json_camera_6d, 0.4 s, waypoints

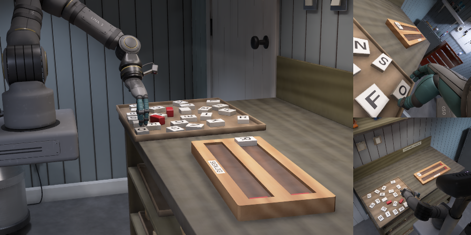R -98 4 1393, 3 97 23, 25 21 -94, 54, tips 13 6 105, 18 72 105, 3 73 105. Base. Camera 369, -3 -97 -23
{"arm": {"position": [-0.098, 0.004, 1.393], "rotation": [0.967, -0.086, 0.238, 0.251, 0.212, -0.944], "gripper": 0.054, "thumb": [0.013, 0.006, 0.105], "index": [0.018, 0.072, 0.105], "middle": [0.003, 0.073, 0.105]}, "base": [0.000, 0.000, 0.000]}

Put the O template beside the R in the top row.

{"arm": {"position": [-0.097, 0.029, 1.398], "rotation": [0.967, -0.086, 0.238, 0.251, 0.212, -0.944], "gripper": 0.055, "thumb": [0.013, 0.005, 0.105], "index": [0.017, 0.072, 0.105], "middle": [0.003, 0.073, 0.105]}, "base": [0.000, 0.000, 0.000]}
